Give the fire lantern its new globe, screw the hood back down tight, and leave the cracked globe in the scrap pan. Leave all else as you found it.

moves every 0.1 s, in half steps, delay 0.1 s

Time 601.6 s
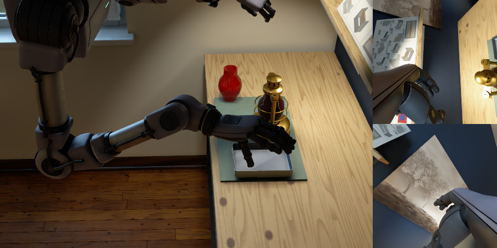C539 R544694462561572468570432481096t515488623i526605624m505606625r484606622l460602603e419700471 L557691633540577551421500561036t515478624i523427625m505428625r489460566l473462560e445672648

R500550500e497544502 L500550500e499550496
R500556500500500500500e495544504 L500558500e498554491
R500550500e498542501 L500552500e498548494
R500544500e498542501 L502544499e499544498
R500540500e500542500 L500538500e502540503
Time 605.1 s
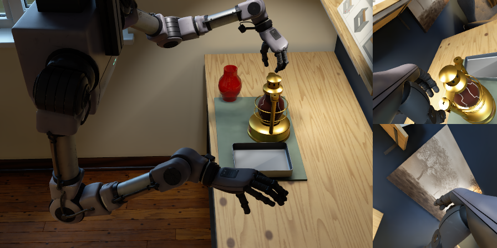C539 R544734462562572468570431481096t515488623i526605624m505606625r484606622l460602603e419742471 L572745640500600500429500570036t515478624i523427625m505428625r489460566l473462560e477709641

hold
hold
L498514501t500499500i500501500m500501500
L498528501
L497536500
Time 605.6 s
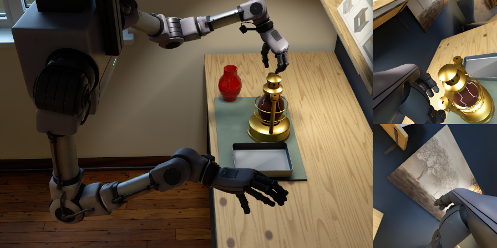C539 R544734462562572468570431481096t515488623i526605624m505606625r484606622l460602603e419742471 L572747640500600500429500570035t515478624i523428625m505428625r489460566l473462560e479709640

L497532500
L498520501
L498508501500500500500
hold
Lt500499500i500501500m500502500
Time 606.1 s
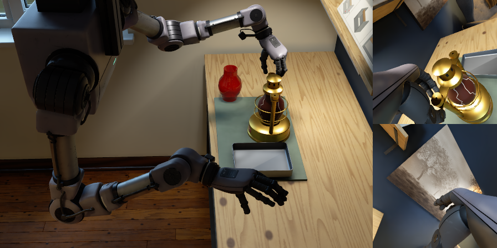C539 R544734462562572468570431481096t515488623i526605624m505606625r484606622l460602603e419742471 L571752640500600500429500570034t515478624i523428625m505429625r489460566l473462560e479711638

Lt500495500i500504500m500506500
Lt500492500i499508500
Lt500491500i499510500m500505500
Lt500500499i500500499m500501499l500500499
Lt501496498i500501498m500503498r500500498l500500498
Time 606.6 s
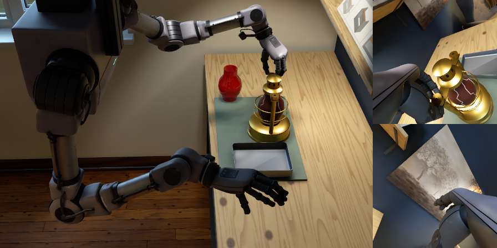C539 R544734462562572468570431481096t515488623i526605624m505606625r484606622l460602603e419742471 L571752639500600500429500570022t515471625i522433626m505434626r489460566l473462560e479711638

Lt501489496i500505498m500506497r500500497l500500497
Lt501490498r500500497
Lt500494498i500505499r500500497l500500498
L501498502500498500500t501495499i500504499m500505498r500500497l500500498
Lr500500497l500500498
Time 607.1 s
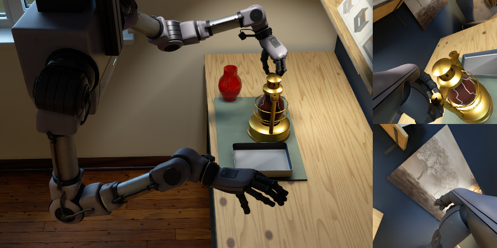C539 R544734462562572468570431481096t515488623i526605624m505606625r484606622l460602603e419742471 L571752640500600500429500570021t515469623i522432625m505434625r489460562l473462556e478711638

Lt501493498i500505499m500506498r500500497l500500498
L501500502500494500500t500494498i500504499m500505498r500499497l500499498
L501500502500454500500t501492498i500505499m500506498r500499497l500499498
L500500500500412500500t500494498i500504499m500505498l500499498
L499500498500388500500m500503499r500499498l500499498
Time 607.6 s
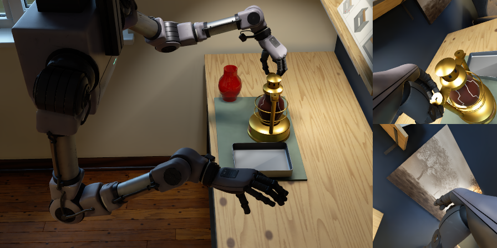C539 R544734462562572468570431481096t515488623i526605624m505606625r484606622l460602603e419742471 L571752640499600500415499553021t516470623i522432625m505435624r488459557l473461553e476712639

L500500500499392498500t500492498i500505499m500504499
L503498500499428498500t501491498r500499499l500499499
L501498502502472499500t501488497i500506499m500505498r500499500
Lt501490498i500504499m500504499
Lt501488497i500504499
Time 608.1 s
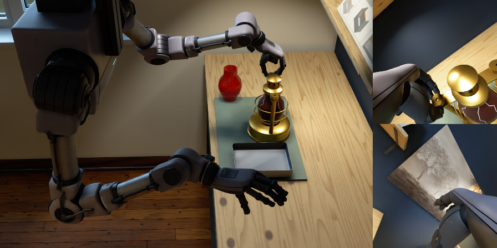C539 R544734462562572468570431481096t515488623i526605624m505606625r484606622l460602603e419742471 L571752639500600500400500494021t515470623i522433625m505436624r488457556l472460551e468721633

L501500502500492500500i500505499
L504500502500454500500t501487496i499507498m500507498
L503500500498414501500m500506498
L503500500498390501500t501488497
L503500500501390502500t501491498i500504499m500503499
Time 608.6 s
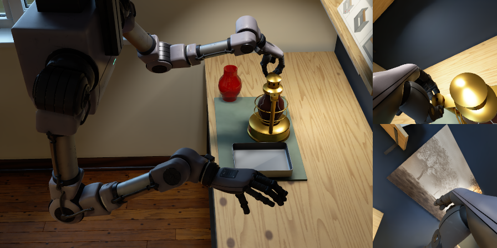C539 R544734462561572468570431481096t515488623i526605624m505606625r484606622l460602603e419742471 L571752639500600499410500456020t515470624i522434625m505437625r488457556l472460551e470725626

L503500500503430500500t500497499i500501500m500501500
L503500500503480500500t500499500i500499500m500499500
L501500502501542502500t501499500i500498500
L502500499501588502500t501499500m500499500
L500500500501612502500t501499499i500498500m500498500
